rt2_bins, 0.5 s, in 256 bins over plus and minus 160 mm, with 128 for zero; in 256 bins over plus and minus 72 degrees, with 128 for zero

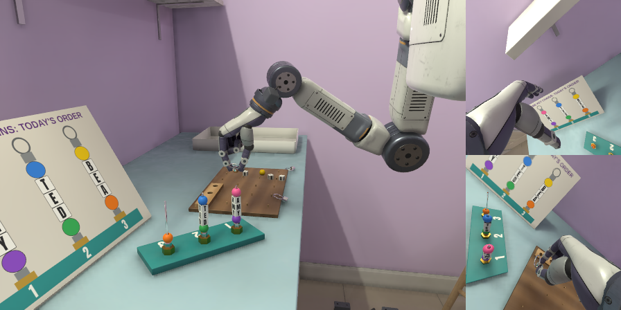R 444 -214 124, 0 1 -100, 100 2 0, 2, tips 15 36 125, 16 60 125, 7 45 65, -10 42 57, -22 41 52. L 625 -19 495, 0 0 -100, -100 0 0, 96, tips 15 12 123, 21 -106 124, 4 -106 125, -13 -107 122, -28 -104 102. Camera 281 565 364, 21 -94 -26, -98 -21 -2

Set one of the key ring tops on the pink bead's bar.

0 127 158 138 162 129 138 255 128 128 128 128 128 128 128 128 128 128 128 128 128 128 128 128 128 128 128 128 128 0 128 128 128 128 128 128 128 128 128 128 128 128 128 128 128
